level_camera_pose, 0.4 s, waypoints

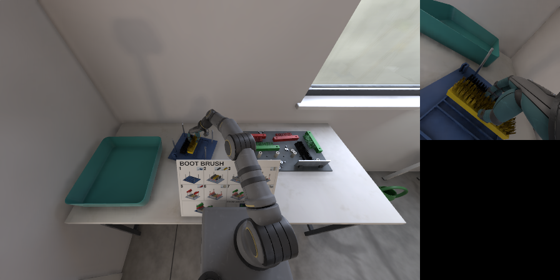R -99 669 558, -5 98 -17, -95 0 30, 25, tips 13 21 104, 20 59 105, 6 59 105. Base. Head 0 50. Camera 748, 0 77 64, 100 0 0
R475667389495598483405500530025t500500500i500500500m500500500 B500500500 E500500

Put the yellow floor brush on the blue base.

R475669389494598483405500530011t502511497i499493499m499494498
